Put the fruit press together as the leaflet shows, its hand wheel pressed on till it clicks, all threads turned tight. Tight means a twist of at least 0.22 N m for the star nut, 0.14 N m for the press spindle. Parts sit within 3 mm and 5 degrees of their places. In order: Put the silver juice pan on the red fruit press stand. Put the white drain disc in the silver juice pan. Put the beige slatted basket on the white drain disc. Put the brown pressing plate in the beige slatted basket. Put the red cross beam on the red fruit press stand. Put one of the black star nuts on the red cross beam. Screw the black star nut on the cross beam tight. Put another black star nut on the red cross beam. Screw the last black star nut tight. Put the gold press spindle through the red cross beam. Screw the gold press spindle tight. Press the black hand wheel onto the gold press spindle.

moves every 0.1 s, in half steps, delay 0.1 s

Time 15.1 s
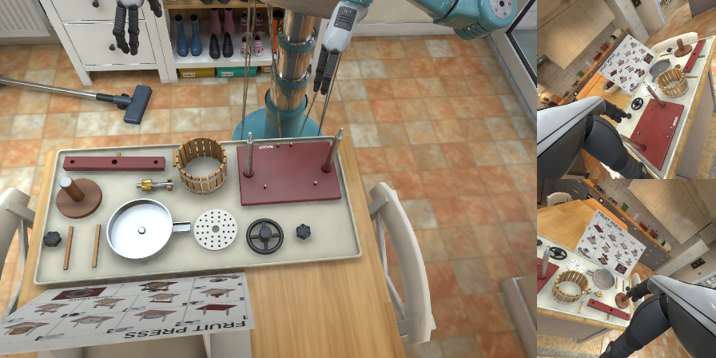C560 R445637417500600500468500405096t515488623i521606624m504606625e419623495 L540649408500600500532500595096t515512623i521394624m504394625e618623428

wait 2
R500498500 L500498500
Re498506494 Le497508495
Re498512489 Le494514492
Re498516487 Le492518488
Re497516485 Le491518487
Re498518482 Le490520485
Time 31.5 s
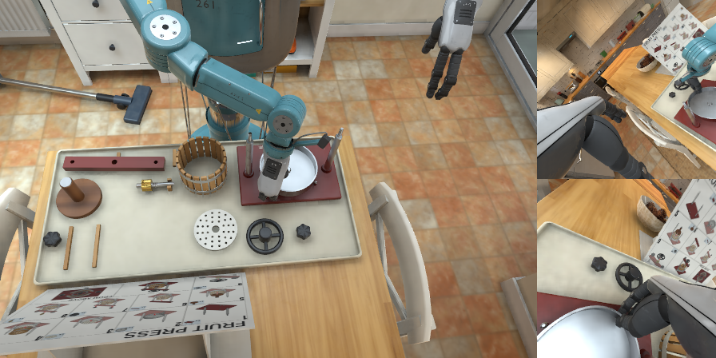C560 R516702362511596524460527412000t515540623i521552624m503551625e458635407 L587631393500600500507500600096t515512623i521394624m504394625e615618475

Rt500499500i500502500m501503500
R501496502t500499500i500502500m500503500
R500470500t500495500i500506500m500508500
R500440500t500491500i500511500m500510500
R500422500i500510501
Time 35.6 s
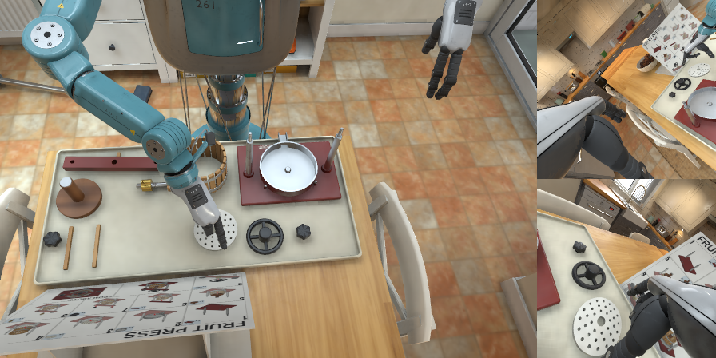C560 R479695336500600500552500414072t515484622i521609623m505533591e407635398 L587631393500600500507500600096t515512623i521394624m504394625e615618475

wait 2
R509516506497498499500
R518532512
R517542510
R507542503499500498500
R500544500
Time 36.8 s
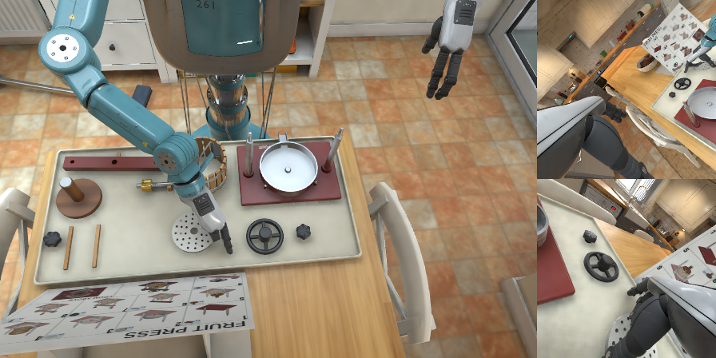C560 R482709337501600499553499415072t515484621i521609623m505533591e411642399 L587631393500600500507500600096t515512623i521394624m504394625e615618475

hold
R500474500
R500446500e489466491
R499432498
R498438501
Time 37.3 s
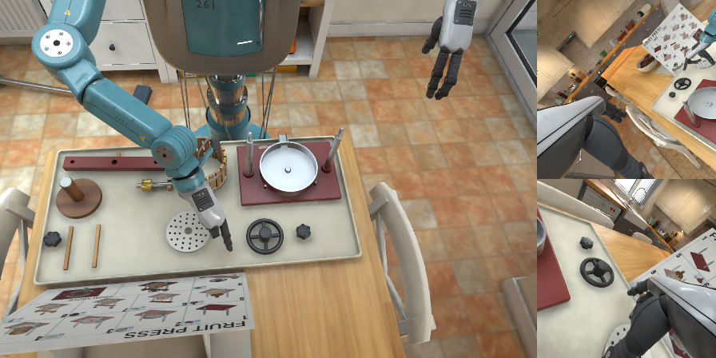C560 R482702337501600499552498415072t515484621i521609623m505533591e409639398 L587631393500600500507500600096t515512623i521394624m504394625e615618475

R501460502
R500486500
hold
hold
hold
hold
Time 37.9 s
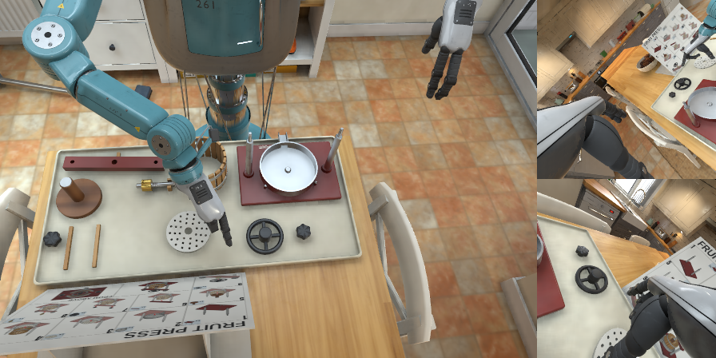C560 R482695337501600499553499415073t515484621i521609623m505533591e408635397 L587631393500600500507500600096t515512623i521394624m504394625e615618475

hold
R481494496
R457488493501500502500
R429484488
R418488486
R432506489
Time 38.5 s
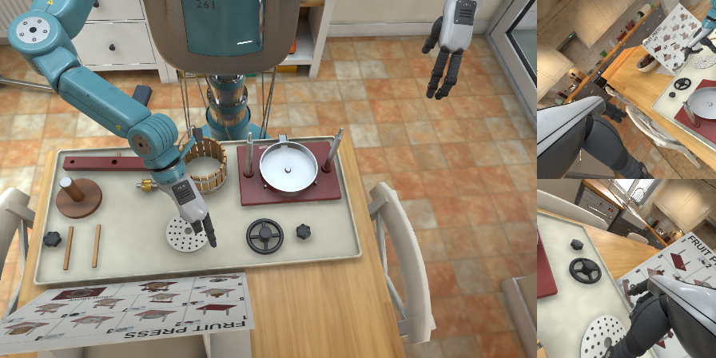C560 R471692335500600499552499415073t515484621i521610623m505533591e402633399 L587631393500600500507500600096t515512623i521394624m504394625e615618475

R459524494503502501500
R483522497e495504503
R494508499e500496500
hold
hold
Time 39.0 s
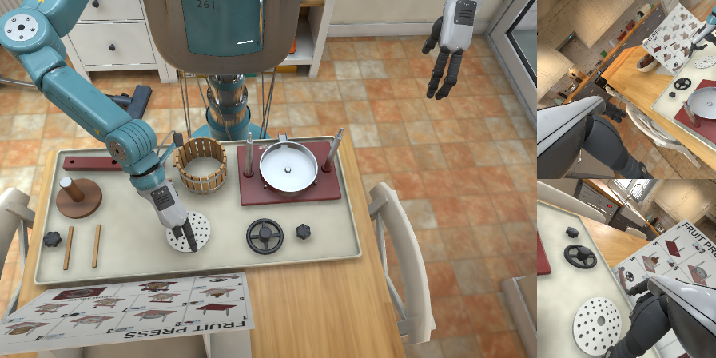C560 R463696334500600500552500414073t515484621i521610623m505533591e396634401 L587631393500600500507500600096t515512623i521394624m504394625e615618475

hold
hold
hold
R512516507497498499500
R520532511
R517544510
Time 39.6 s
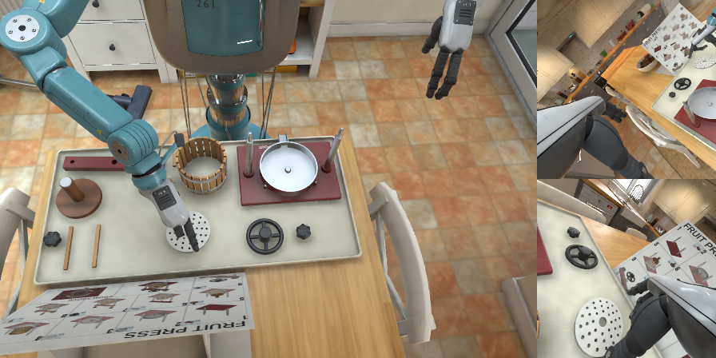C560 R465698335500600499552499415073t515484621i521610623m505533591e396634401 L587631393500600500507500600096t515512623i521394624m504394625e615618475

R505544504
R500544500
R498540501
R500526500
hold
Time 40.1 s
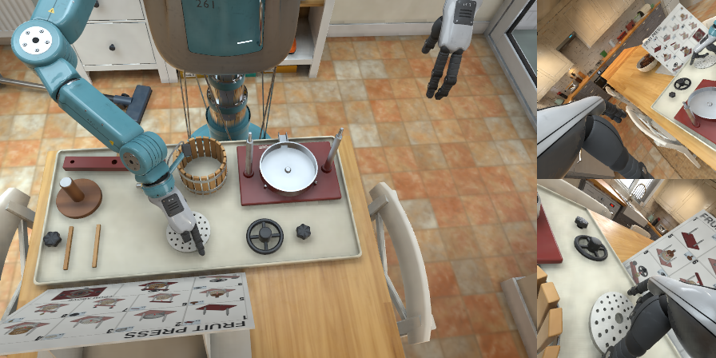C560 R466708336500600499552499415073t515484621i521610623m505533591e399640401 L587631393500600500507500600096t515512623i521394624m504394625e615618475

hold
hold
Rt499517503i500498501
Rt498520504i501491504
Rt499519503
Rt500521501i500490503
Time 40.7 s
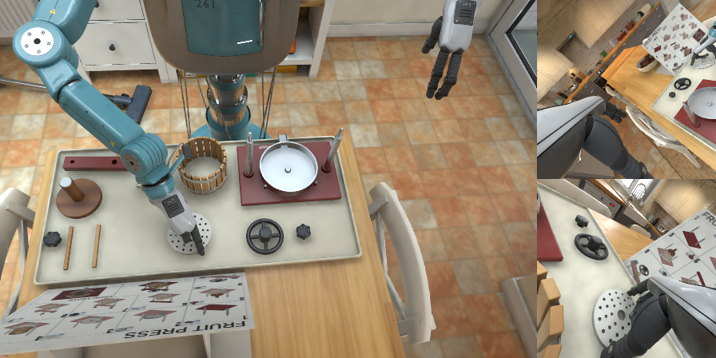C560 R466709336500600499552499415059t514496624i522607624m505533591e399641401 L587631393500600500507500600096t515512623i521394624m504394625e615618475

Rt500524500i500486504
Rt500527500i499486504
R500502500t499524500i499483505
Rt499522500i498481505
hold
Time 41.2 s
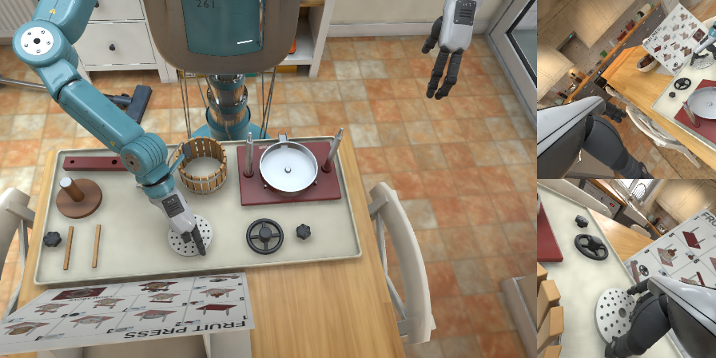C560 R466708336500600499552499415054t511503625i523610623m505533591e399641401 L587631393500600500507500600096t515512623i521394624m504394625e615618475

Rt503520500
Rt505515500i499486504
Rt506510500i500490503
Ri500491502
Rt505482499i501506498
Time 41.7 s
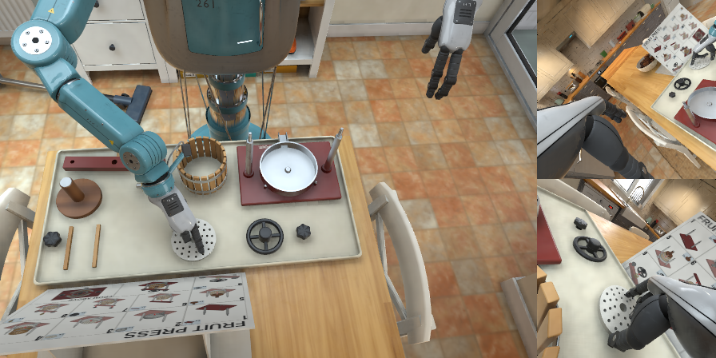C560 R466707336501600497552497415039t514514626i522603625m505533591e398641402 L587631393500600500507500600096t515512623i521394624m504394625e615618475

Rt507482500i500506498
Rt504477498i500506498
Rt498483497i500506498
Rt493483494i500506498
Ri500506497
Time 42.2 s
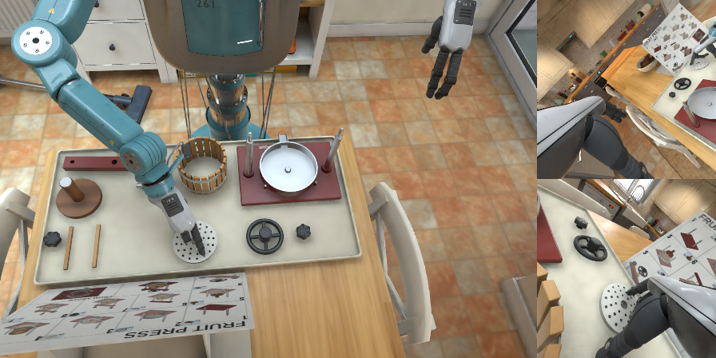C560 R466708336501600498552498415067t518489624i522609623m505533591e398641402 L587631393500600500507500600096t515512623i521394624m504394625e615618475

Ri501505497
hold
Ri501499501
Rt499500500i501495503
hold
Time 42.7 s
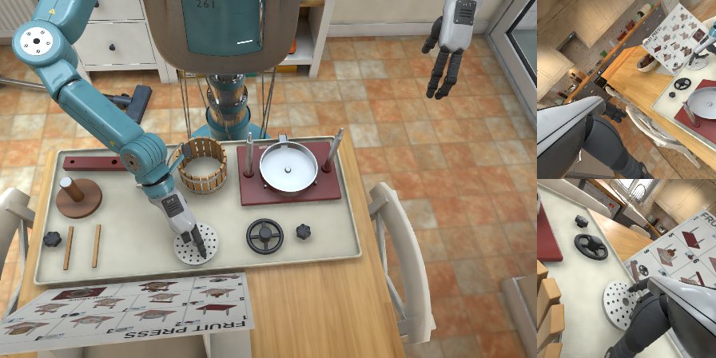C560 R466708336500600499552499415080t514480620i523616620m505533591e399641401 L587631393500600500507500600096t515512623i521394624m504394625e615618475

Ri500493503
Ri499490504
R498500501i499488505
R496486501i499489504
R493468497i499491503
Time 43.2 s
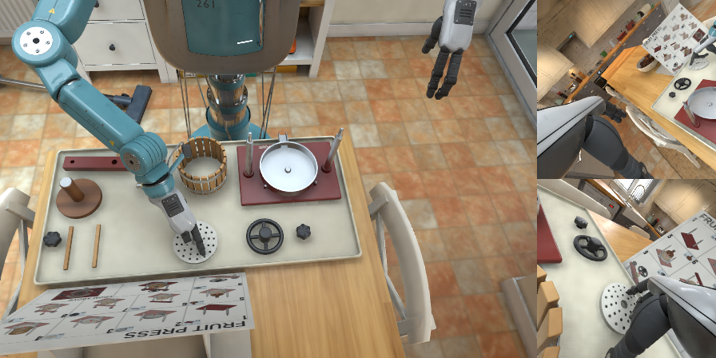C560 R466708336501600498552498415076t513480620i523608624m505533591e399641401 L587631393500600500507500600096t515512623i521394624m504394625e615618475

R491442494i500505498e487464495
R491428494t501502501i500506498e486456493
R491450494503500501500t502503501
R492482496t502504502i500507498
Ri500507497
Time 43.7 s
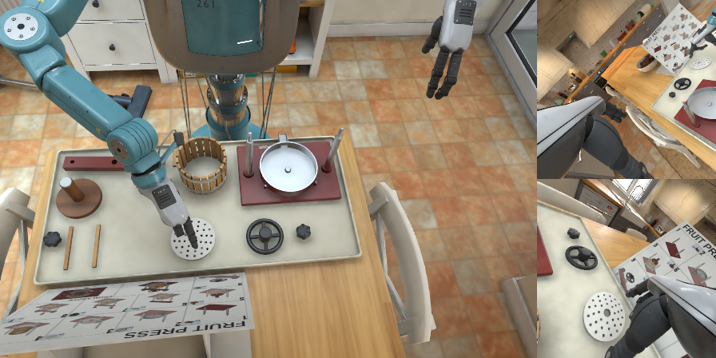C560 R464695335500600500552500415072t514481620i522604625m505533591e396634401 L587631393500600500507500600096t515512623i521394624m504394625e615618475

Rt501502501i500506497
hold
Ri499500500
Ri500498501
Ri500498501
R500502500i500500501
hold
Ri500502499
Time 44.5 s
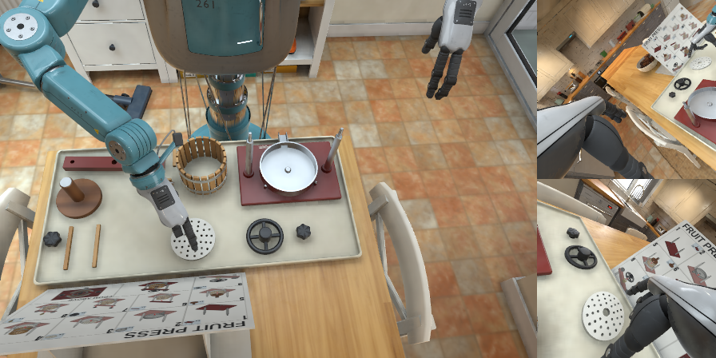C560 R464695334500600500552500415073t515484622i522610623m505533591e396633401 L587631393500600500507500600096t515512623i521394624m504394625e615618475

hold
hold
R510508493498490501500
R523516487497482499500
R528520484499478498500
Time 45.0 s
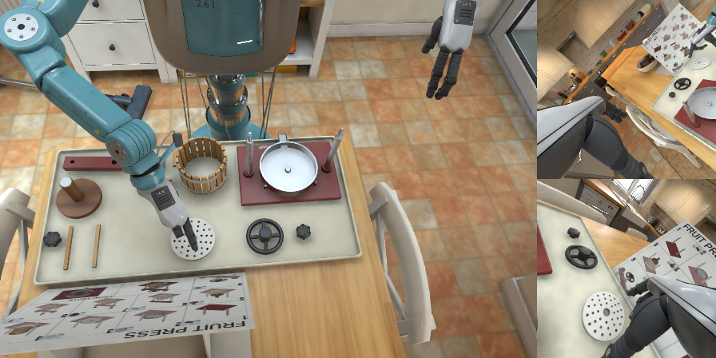C560 R464696334500600500555500416072t515484622i522608623m505533591e396634400 L587631393500600500507500600096t515512623i521394624m504394625e615618475

R526522485499478498500
R516530492500486500500
R506538498500494500500
R500542500
R497540499
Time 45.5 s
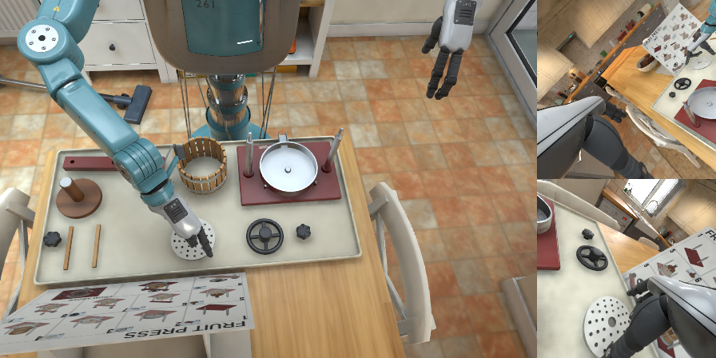C560 R469703331500600499566499425072t515484622i522608623m505533591e404638399 L587631393500600500507500600096t515512623i521394624m504394625e615618475

R500526500
hold
hold
hold
Rt499509502i500501500
Rt498513503i500494502
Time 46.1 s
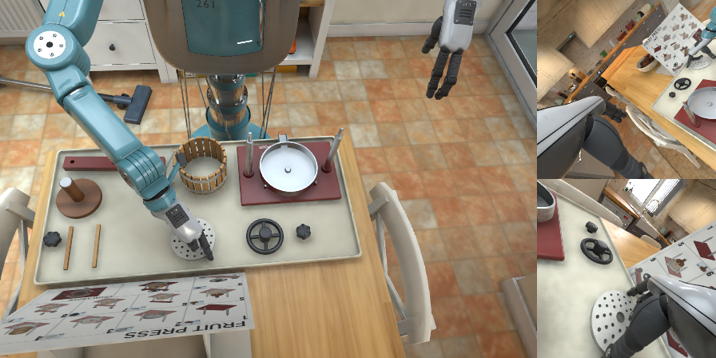C560 R469709331501600499566499425072t515484622i522608623m505533591e405641400 L587631393500600500507500600096t515512623i521394624m504394625e615618475

Rt497510503i500493503
Rt496497499i500491503
Rt494496499i500489503
Rt494499499i501492502
Rt495504501i501496501
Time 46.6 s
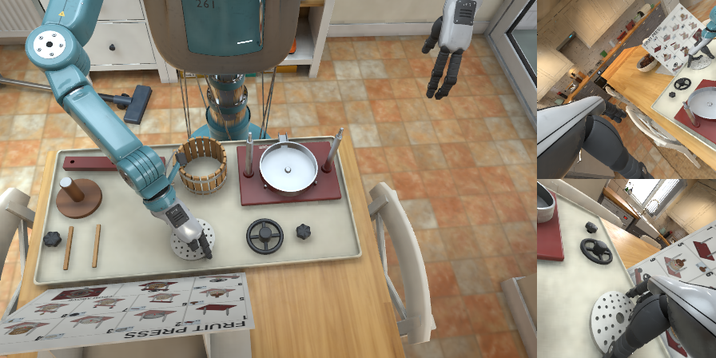C560 R469708331501600499566499425064t510488623i522601626m505533591e405641400 L587631393500600500507500600096t515512623i521394624m504394625e615618475

Rt499506502
Rt504505502i499499500
R500502500t509502502
hold
hold
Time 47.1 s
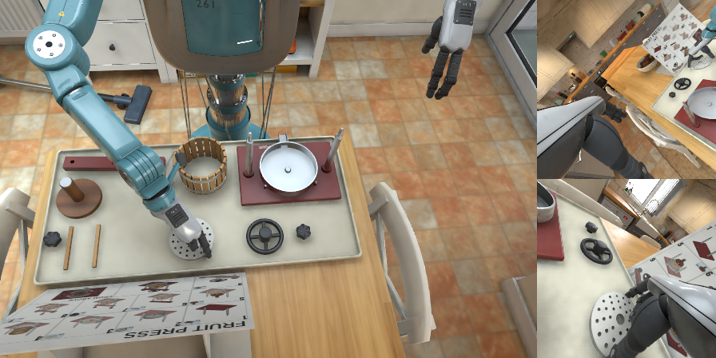C560 R469709331501600499566499425064t509488623i522600626m505533591e405641400 L587631393500600500507500600096t515512623i521394624m504394625e615618475

hold
R500480500t495504501i500497501
R500462500t492504500i500495501
R499466498t490503500i500494502
Rt499500500i500496501
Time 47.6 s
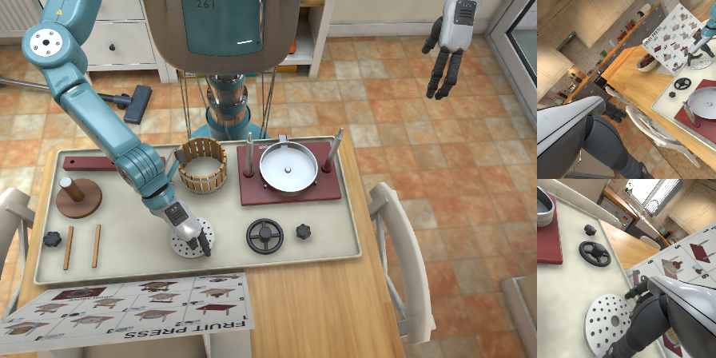C560 R469705331501600499566499425060t509490623i522598626m505533591e404640400 L587631393500600500507500600096t515512623i521394624m504394625e615618475

Rt504499500
hold
hold
Rt502499500
hold
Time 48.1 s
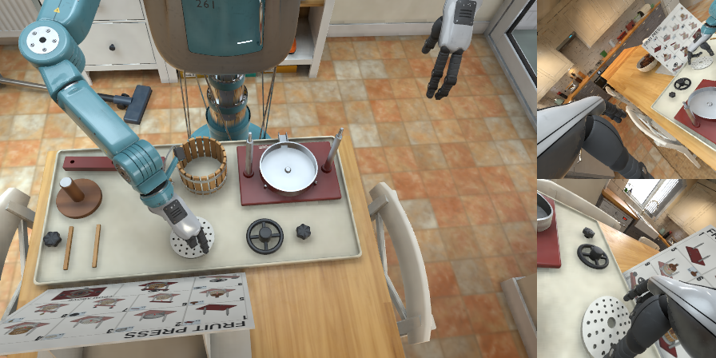C560 R469703331501600499566499425059t510490623i522594627m505533591e403639400 L587631393500600500507500600096t515512623i521394624m504394625e615618475

hold
Rt504495499i500514496
hold
Ri500513496
Ri500508497
hold
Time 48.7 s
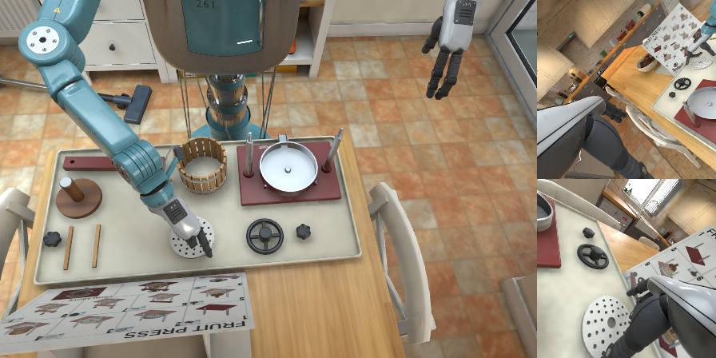C560 R469703331501600499566499425071t515485622i522608623m505533591e403639400 L587631393500600500507500600096t515512623i521394624m504394625e615618475

hold
hold
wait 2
R498474494500480500500
R495450489501460502500
R494454485501452502500
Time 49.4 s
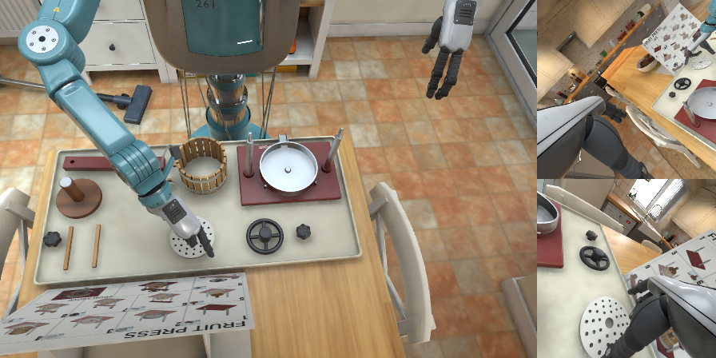C560 R469700330500600499573499431073t515485622i522612622m505533591e404638399 L587631393500600500507500600096t515512623i521394624m504394625e615618475

R497480488501456502500
R498496494500472500500
hold
hold
hold
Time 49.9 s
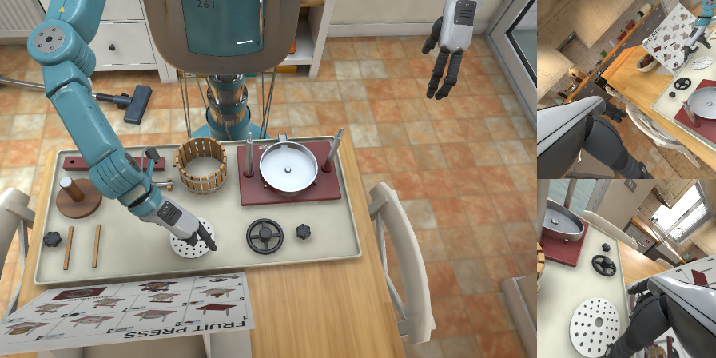C560 R468696329500600500588500452073t515485622i522612622m505533591e409637398 L587631393500600500507500600096t515512623i521394624m504394625e615618475

hold
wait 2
R505516514499498498500
R506534527
R503544522
R500542507e502516503
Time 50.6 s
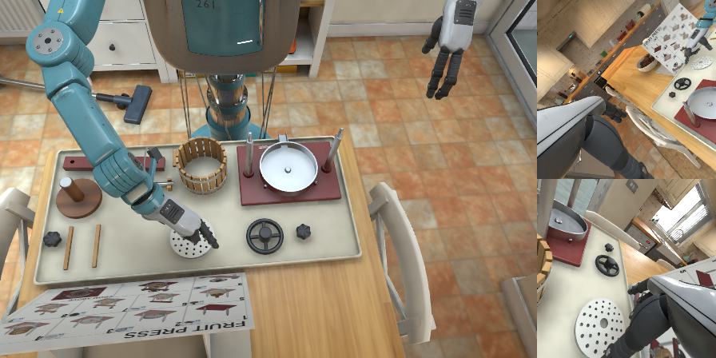C560 R469699331501600499588499453073t515485622i522612622m505533591e407639399 L587631393500600500507500600096t515512623i521394624m504394625e615618475

R503542501e513516501
R502540499e515518504
R498526501e509512503
hold
R500502500
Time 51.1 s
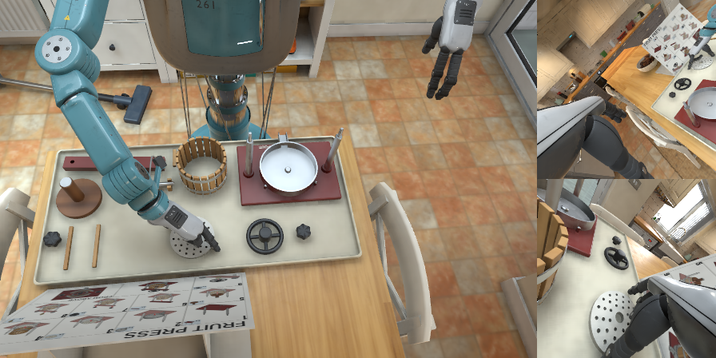C560 R469709332501600499588499452073t515485622i522612622m505533591e409644400 L587631393500600500507500600096t515512623i521394624m504394625e615618475

hold
hold
hold
Rt500507502i499493503
Rt499509502i500494502
Rt498510502i500489504
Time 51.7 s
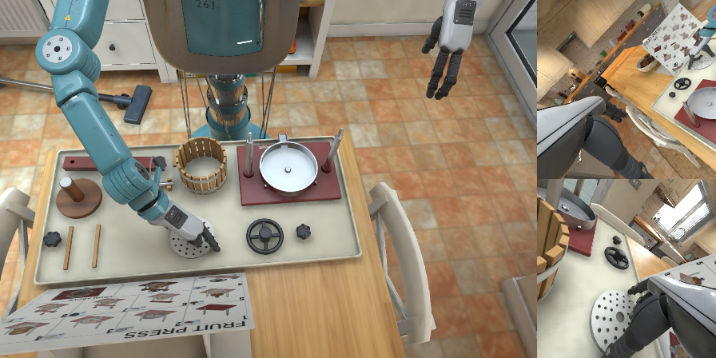C560 R469709332501600499588499452071t515486622i522611622m505533591e409644400 L587631393500600500507500600096t515512623i521394624m504394625e615618475

Rt495498499i501491503
Rt493496499i500487503
Rt492498499i500489503
Rt494503500i500494501
Rt500507502
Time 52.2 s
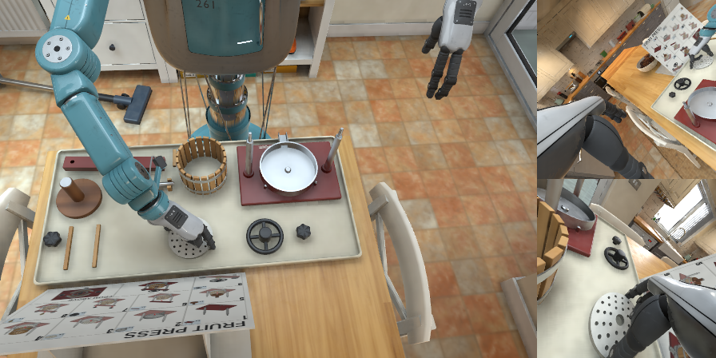C560 R469709332501600499588499452065t507486622i522598627m505533591e409644400 L587631393500600500507500600096t515512623i521394624m504394625e615618475

Rt507505503
Rt512503502i499497501
Rt512502502
hold
hold
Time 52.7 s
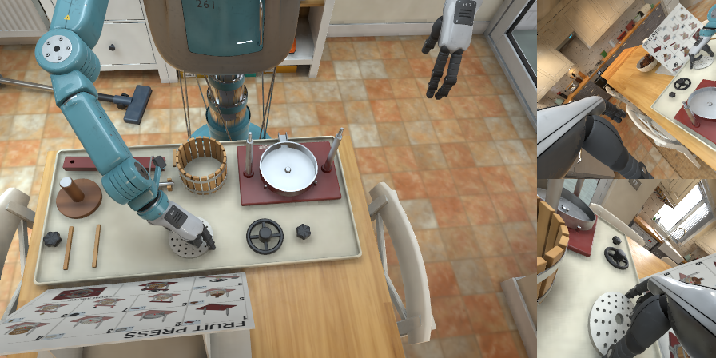C560 R469709332501600499588499452065t514487623i522599626m505533591e409644400 L587631393500600500507500600096t515512623i521394624m504394625e615618475

R500482500
R500464500
R500468500t500503501i500496501
hold
R500498500
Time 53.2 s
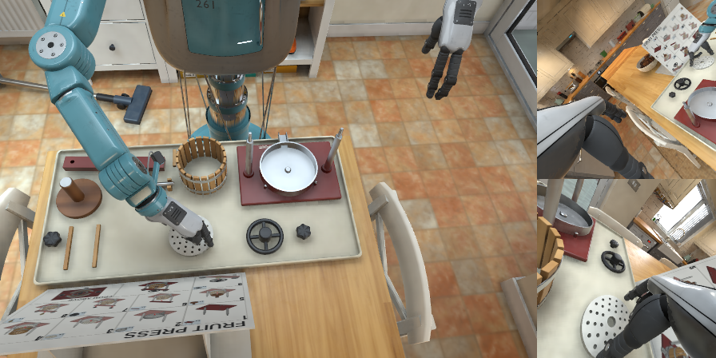C560 R469704332501600499588499453060t518489624i521595627m505533591e407641399 L587631393500600500507500600096t515512623i521394624m504394625e615618475

hold
hold
hold
Rt497495498i500509498
hold
Ri500508498
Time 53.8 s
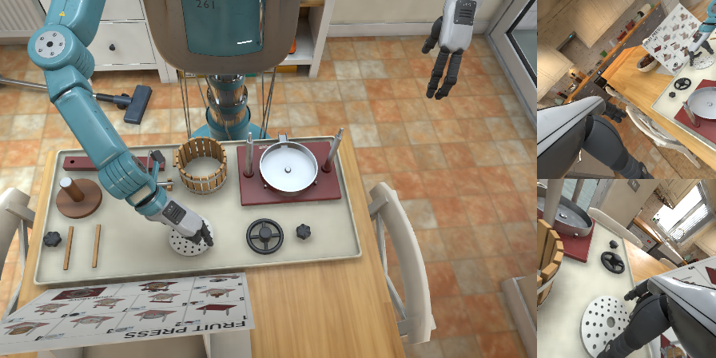C560 R469703332501600499588499452063t516488623i521598627m505533591e407641399 L587631393500600500507500600096t515512623i521394624m504394625e615618475

Ri500508498
Rt500499500i500508497
Ri501508497
hold
hold
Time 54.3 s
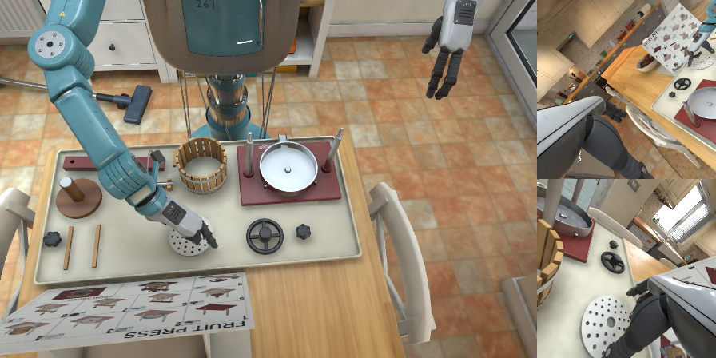C560 R469703332501600499588499453072t515484622i522608623m505533591e407641399 L587631393500600500507500600096t515512623i521394624m504394625e615618475

Ri500502499
hold
hold
R498504504
R494508509
R495518506
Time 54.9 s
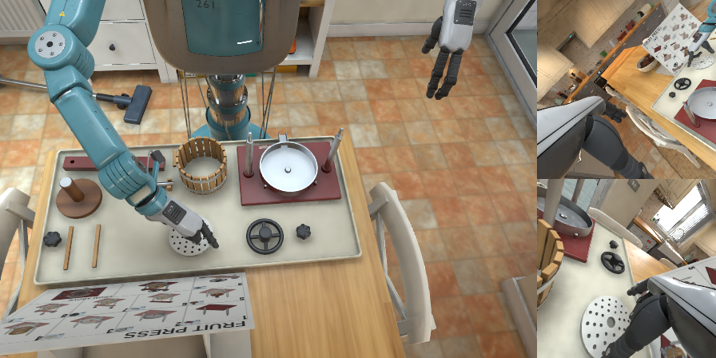C560 R469703332501600499588499452072t515484622i522609623m505533591e407641399 L587631393500600500507500600096t515512623i521394624m504394625e615618475

R497526502
R500526500
R503520501
hold
R500504500
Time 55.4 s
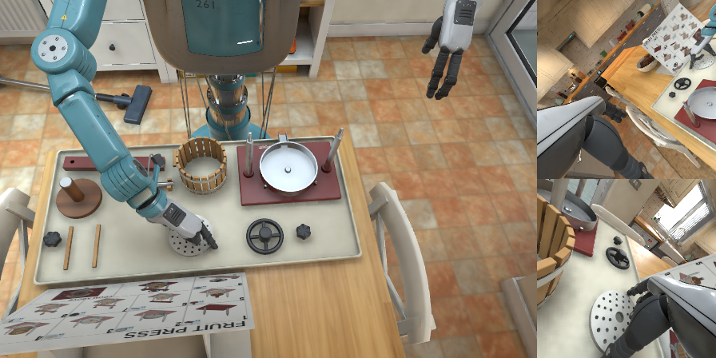C560 R468709333501600499588499452072t515484622i522609623m505533591e407644400 L587631393500600500507500600096t515512623i521394624m504394625e615618475

Ri500504499
Rt501501501i500503499
Ri500503499
Rt502502501i500501500
hold
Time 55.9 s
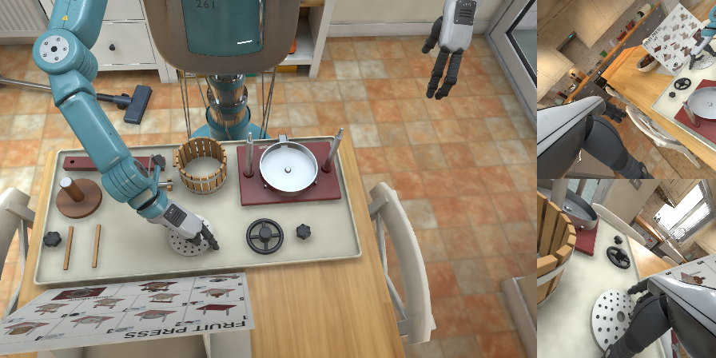C560 R468709333500600499588499453074t515484622i522612622m505533591e407644400 L587631393500600500507500600096t515512623i521394624m504394625e615618475

hold
R500504500t501503501
R500506500
Rt500503501
Rt501503501
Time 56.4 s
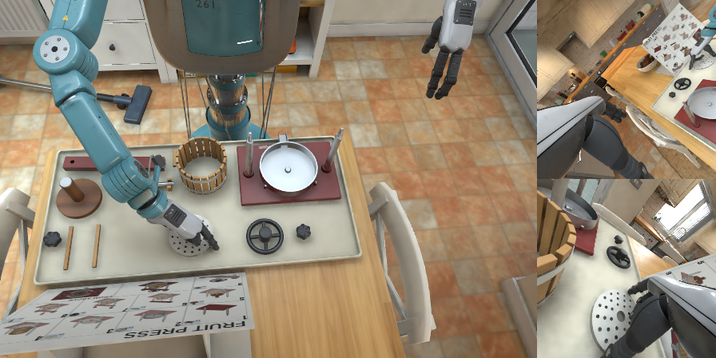C560 R468710333500600499588500453074t516484622i522612622m505533591e408644400 L587631393500600500507500600096t515512623i521394624m504394625e615618475

Rt502502501
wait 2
R500500500
R500494500t501502501
Rt500502501
hold
R500498500499500498500t499499500
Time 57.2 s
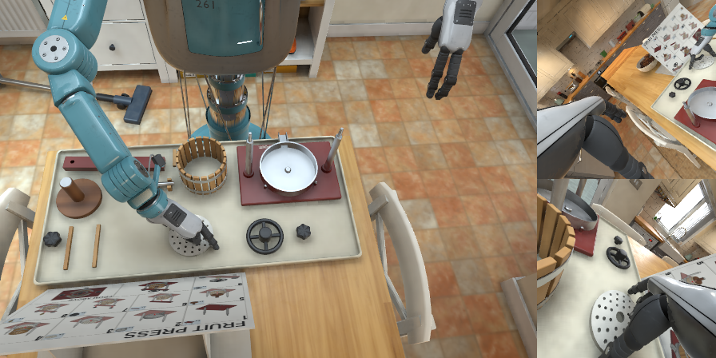C560 R468709333500600500588500453072t517486622i522612622m505533591e407644400 L587631393500600500507500600096t515512623i521394624m504394625e615618475

hold
R500500500
Rt497501500i500494502
Rt496504501i500493503
Rt496503501i500493503
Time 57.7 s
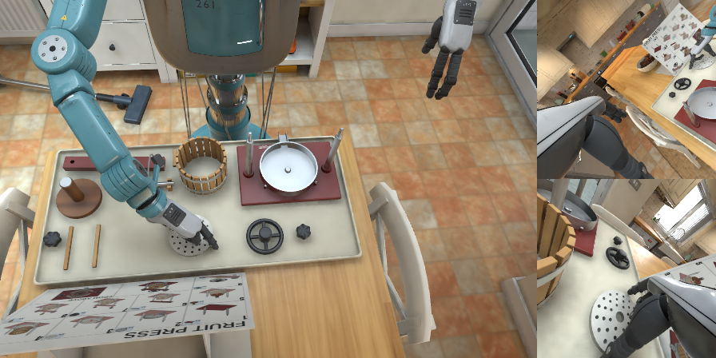C560 R468709333501600499588499453071t514485622i522609623m505533591e407644400 L587631393500600500507500600096t515512623i521394624m504394625e615618475

Ri500493503
Rt500502501
Rt501504501
Rt501503501i500497501
Rt500503501
Rt499505501
hold
